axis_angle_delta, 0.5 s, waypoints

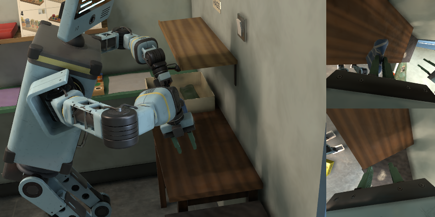R 445 -277 171, 27 0 -96, 95 -16 27, 44. L 452 110 166, 22 -54 -81, 5 -82 57, 11. Base. Camera 252 -1578 994, 8 89 -45, 99 -13 -8

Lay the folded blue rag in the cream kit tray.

right position: 0.0 0.0 0.0
left position: 0.6 12.8 1.8; rotation: -1.00 0.00 -0.01 9.5; gripper: 0.5
base: 0.0 0.0 0.0
